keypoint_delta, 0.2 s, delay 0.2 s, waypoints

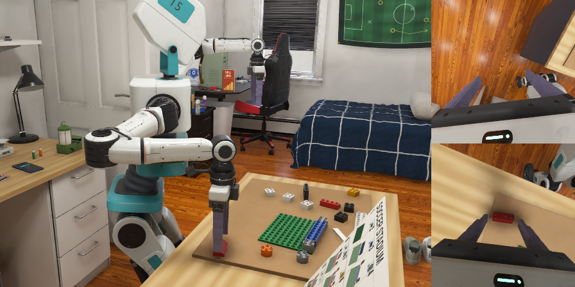R 22 561 1003, 0 100 0, 17 0 99, 88. L 198 343 1941, 0 100 0, 10 0 -99, 128. Base. Camera 610, 0 28 96, 100 -1 0

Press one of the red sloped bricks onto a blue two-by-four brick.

R500518500501499508500499492 B500500500
